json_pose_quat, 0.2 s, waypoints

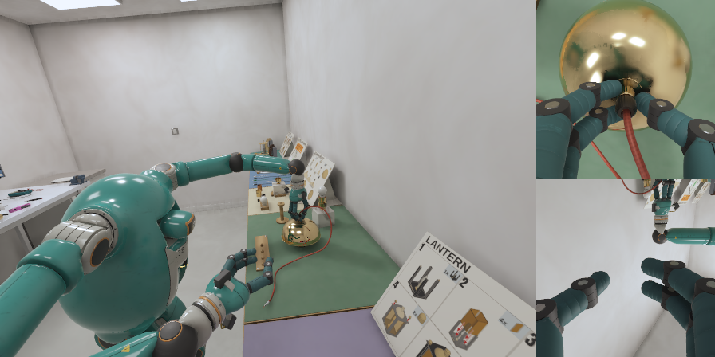R 421 -264 298, 57 82 0, -82 57 1, 28, tips 0 -23 146, 12 22 147, -12 22 147. L 593 239 134, 1 0 -100, 83 55 1, 8, tips 0 17 145, 12 -12 147, -12 -5 145. Base. Camera 453 -738 643, 1 95 -30, 99 -5 -10
{"right": {"position": [0.421, -0.264, 0.298], "rotation": [0.625, -0.324, 0.630, 0.328], "gripper": 0.028, "thumb": [0.000, -0.023, 0.146], "index": [0.012, 0.022, 0.147], "middle": [-0.012, 0.022, 0.147]}, "left": {"position": [0.593, 0.239, 0.134], "rotation": [0.004, 0.474, 0.880, 0.003], "gripper": 0.008, "thumb": [0.000, 0.017, 0.145], "index": [0.012, -0.012, 0.147], "middle": [-0.012, -0.005, 0.145]}, "base": [0.000, 0.000, 0.000]}

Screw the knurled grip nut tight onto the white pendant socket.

{"left": {"position": [0.592, 0.241, 0.134], "rotation": [0.003, 0.472, 0.882, 0.003], "gripper": 0.025, "thumb": [0.000, 0.026, 0.145], "index": [0.012, -0.023, 0.147], "middle": [-0.012, -0.021, 0.146]}}
